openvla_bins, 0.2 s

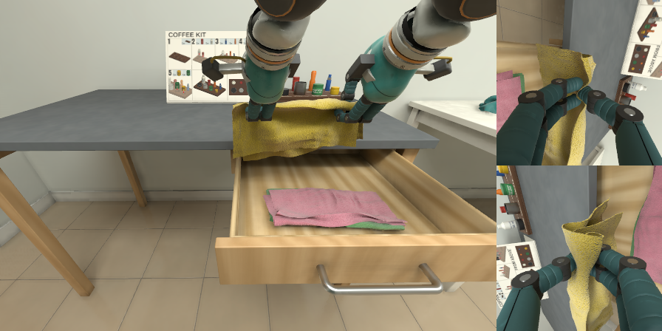R 191 -114 383, -1 19 98, 0 98 -19, 0, tips 0 -6 143, 12 7 145, -12 7 145. L 13 -113 374, -9 17 98, -7 -98 16, 0, tips 0 7 146, 12 -4 146, -12 -4 147. Base. Head 0 32. Camera 1061, 0 -85 -52

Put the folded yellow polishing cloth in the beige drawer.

128 128 128 128 128 128 0 128 128 128 128 128 128 128 128 128 128 128 128 128 128 128 0 128 128 128 128 128 128 128 128 128 128 110 128 128 128
